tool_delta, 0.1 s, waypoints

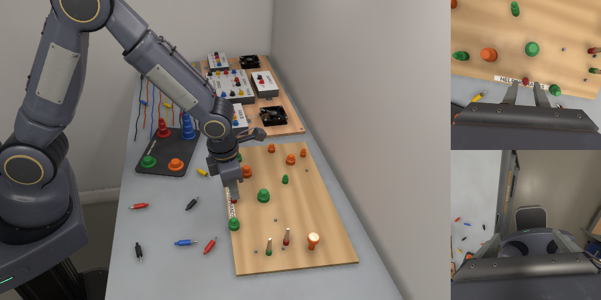R -434 347 240, 0 100 0, -90 0 -44, 110. L -1 615 577, 13 99 3, 21 0 -98, 32. Base. Camera 671, -2 64 76, 100 3 0

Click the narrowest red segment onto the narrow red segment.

R500500500500500500500 L497499519500500501500 B500500500
